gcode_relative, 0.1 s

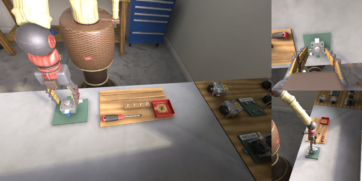R 612 -30 112, 0 0 -100, 4 -100 0, 68. Camera 952 172 601, -61 17 -77, 12 98 13

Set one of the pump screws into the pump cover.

G91 G1 X-0.8 Y16.2 Z6.7 A0.0 B-0.1 C-8.2 S28.4
